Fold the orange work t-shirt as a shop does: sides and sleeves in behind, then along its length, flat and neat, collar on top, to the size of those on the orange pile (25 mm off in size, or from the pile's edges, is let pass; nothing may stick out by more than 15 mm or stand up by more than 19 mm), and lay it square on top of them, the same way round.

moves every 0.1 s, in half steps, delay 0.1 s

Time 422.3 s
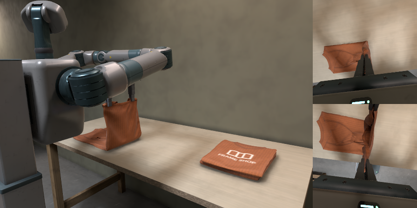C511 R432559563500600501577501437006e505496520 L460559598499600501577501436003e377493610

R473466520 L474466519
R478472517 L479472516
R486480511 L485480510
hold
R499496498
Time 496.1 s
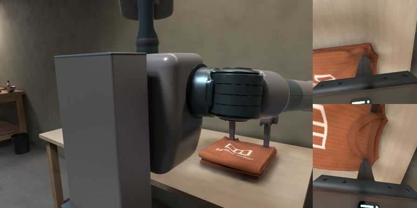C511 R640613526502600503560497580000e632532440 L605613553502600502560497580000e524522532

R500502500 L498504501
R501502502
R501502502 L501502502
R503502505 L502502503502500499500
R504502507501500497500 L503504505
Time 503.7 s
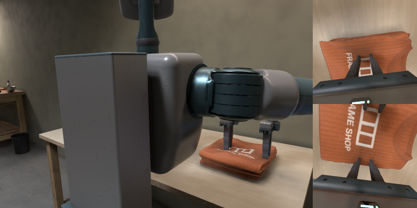C511 R625612495500600500560500580034e646531413 L589612521500600500560500580034e514507539

L497502499
R497504499 L497506499
R497508499 L497510499
R497510499 L497512499
R497510499 L497514499
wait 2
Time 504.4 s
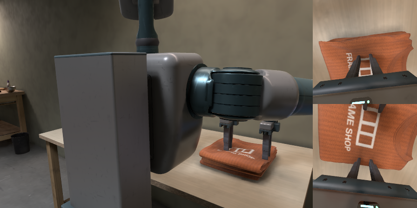C511 R625613495500600500560500580034e646531413 L589613521500600500560500580034e514508539

hold
hold
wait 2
R497484499 L497488499
R496460498 L496466498
R486442485 L486448485e488464503
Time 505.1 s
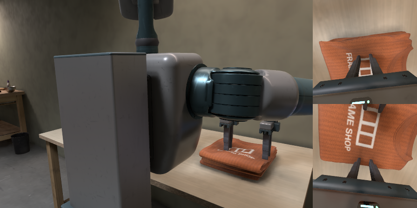C511 R625612495500600500560500580034e646531413 L589611521500600500560500580034e514507539

R474436471 L474440471e483454504
R462452453 L462454456e483458504
R457474445 L456474447e489472502
R459492448 L456494447e491480501
R465506454 L463506455
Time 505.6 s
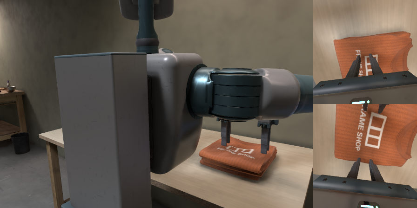C511 R618603486500600501560499580034e648526407 L582603512500600501560499580034e511498539

R475528469 L473526470
R485548484 L486546485
R492556495e496526505 L494554494
R496550501 L497550499
R498532501 L497534499
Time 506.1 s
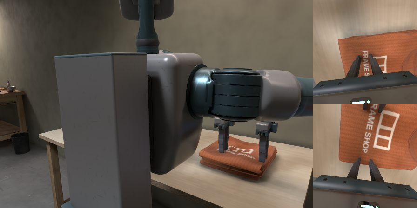C511 R615612482500600500560500580034e648530405 L580612509500600500560500580034e512502539

R496518498
L496512498
R499504498 L497508499
R499484498 L497488499
R497462495 L495466496
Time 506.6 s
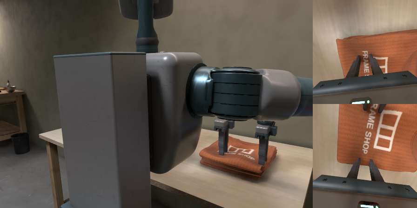C511 R615613482500600500560500580034e648531405 L580612509500600501560500580034e512503540

R485444481 L485448484e488464500
R471438466 L473442470e487456499
R457452449 L462454453e491460497
R451474439 L457474445e495474496
R452492438 L458492446e499484496
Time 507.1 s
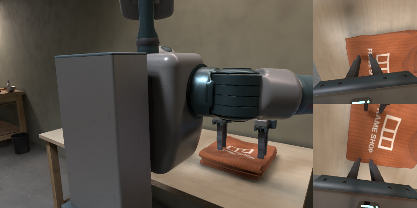C511 R610603475500600500560499580034e650526401 L575603502500600501560499580034e510495539

R458506446 L462506453e506492494
R470528465 L475528469e509514499
R482548483 L486548483e514534500
R492556495 L493556493e512546504
R497550499 L496550498e511542502
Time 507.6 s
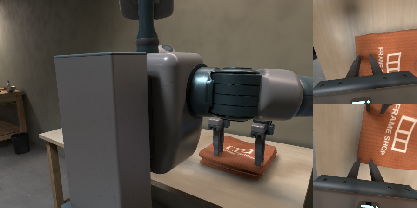C511 R604610468500600500560500580034e650530398 L570610496500600500560500580034e512498538

R497534499 L497534499e509524499
L497518499e504512499
hold
R499506498 L497508499
R499486498 L497488499
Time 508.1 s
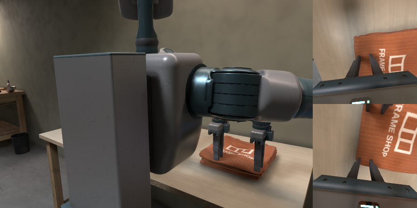C511 R604613468500600500560500580034e650532398 L570613496500600501560499580034e513500538

R496462501 L494464502
R483444511 L483446511
R469438522 L468440524
R452454533 L452454533
R445474540e484488568 L444476542e440480532
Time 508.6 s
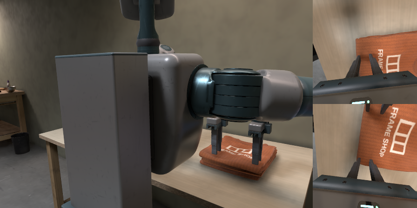C511 R601604471500600500560500580034e649528402 L566604499500600500560500580034e506494541

R444492542e482496567 L445492543e443490530
R452504536 L451504539e453500526
R468526524 L468526524e474518519
R483548511 L482548512e498536511
R494556502 L492556503e510542505
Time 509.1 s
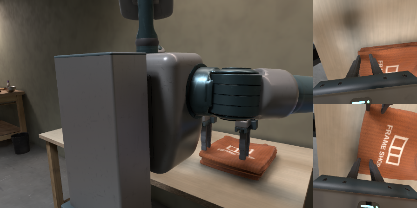C511 R592607478500600500560500580034e646529413 L558607506500600500560500580034e498494546

R497552499 L499550498e512540504
R497534499 L499534498e510526501
R497518499 Le507516500
L497510499
R499506498 L499508498
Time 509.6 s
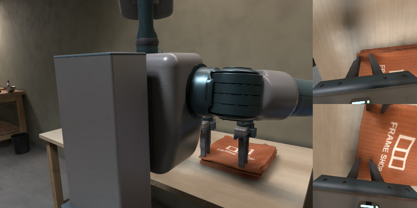C511 R592613478500600500560500580034e646533414 L557613506500600501560499580034e499498546

R497486499 L499488498
R501462502 L501464502
R510446515 L511446514
R524438530 L521440529
R537454545 L533454543e493486500
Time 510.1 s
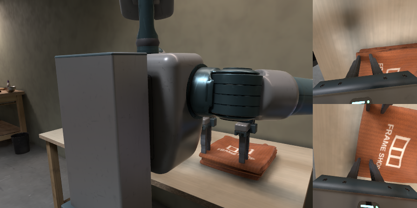C511 R594606480500600500560500580034e646529414 L559606508500600500560500580034e497495546

R544474557 L542474554
R544492557 L542492554
R541504552 L538506547e512520500
R526524533 L525526531e516528499
R511546514 L511546514e514534500
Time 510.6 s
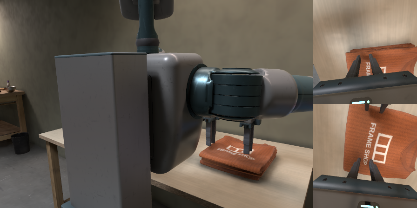C511 R603605491500600499560501580034e645528418 L568605518499600500560500580034e498496546

R502554503 L502556503e517542501
R500550500 L498550501e513538501
R498530501 L499532498e512526500
Le504514499
R499504498
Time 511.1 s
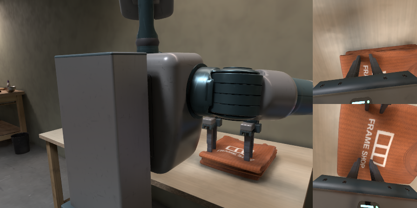C511 R603613492500600500560500580034e644532418 L568613519500600500560500580034e501501546

L497508499
hold
hold
R499506498 L497510499
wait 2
R499502498 L496508498
R499484498 L496488498
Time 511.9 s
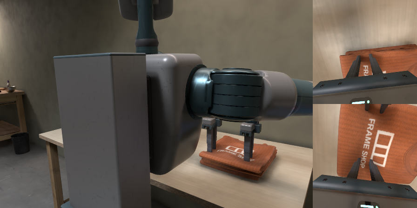C511 R603613492500600500560500580034e644533418 L568613519500600500560500580034e500502546

R500460500 L498466501
R511444514 L510448515
R522440531e496462517 L523440528
R535456546 L537454545
R543476555 L543474555e514510496
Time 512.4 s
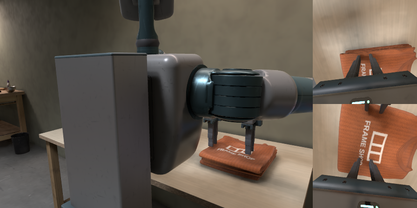C511 R607604496500600500560500580034e644527420 L572604523500600500560500580034e499498546

R543494555 L544492557e520520494
R540504550 L538504551e520524494
R526524533 L526526533e520530494
R510544515 L510548515
R502554503 L501556504
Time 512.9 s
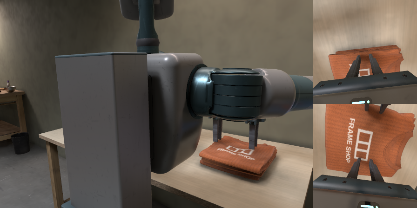C511 R614607505500600499560501580034e641528425 L579607533499600500560500580034e503503545

R500548500 L498550501
R497534499 L499534498
R497518499 L499518498
hold
R499506498 L499508498
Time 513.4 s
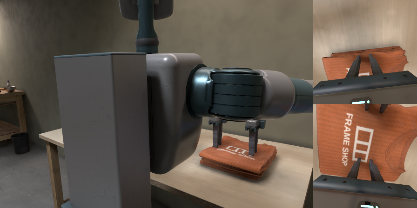C511 R614613505500600500560500580034e641532426 L579613533500600500560500580034e504507545

R499486498 L499488498
R502462499 L500466500
R520446501 L510448512e499474496
R541440504 L522440524
R562454507 L536452536
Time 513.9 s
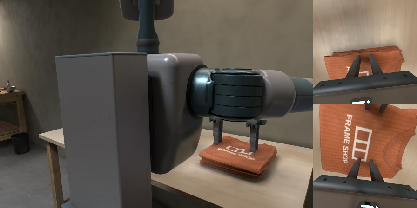C511 R617606506500600500560500580034e642528425 L581606535500600500560500580034e504503545

R576476510 L543474544
R579492511 L544494545
R569504510 L539506541
R545526507 L526526526
R520546501 L510546512e522540490
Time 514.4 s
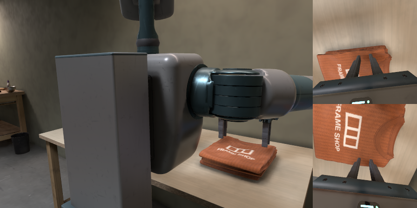C511 R632605508499600500560501580034e642527424 L589605543499600500560501580034e509507542

R504554499 L502554503e514538493
R499550498 L498550501e514532493
R499534498 L497534499e509528496
R499518498 L497518499
hold
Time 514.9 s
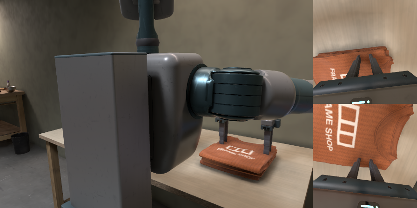C511 R633613508500600500560500580034e641532424 L590613544500600500560500580034e511512541

R500504500 L497510499
R500484500 L497490499
R499460498 L497466499
R499442498 L494448499
R495432496 L495432496e493460500
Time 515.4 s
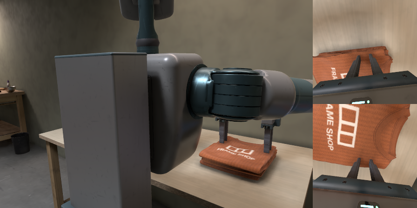C511 R633609508500600500560500580034e642530424 L590609544500600500560500580034e510510542

R494424494 L494424494e492456498
R490418492 L492418491e492454498
R485412488 L487414484e486452500
R479410483 L484408475e483446499
R469406475 L475406461e476440499
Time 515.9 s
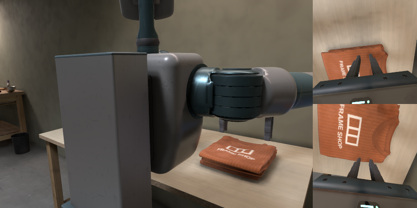C511 R631592506500600500560500580034e643521422 L589592541500600500560500580034e507498542

R463406469 L472406449e476436496
R455410465 L468410440e475438495
R457420466 L466420441e477444494
R468446476 L475446459
R482472488 L486472478
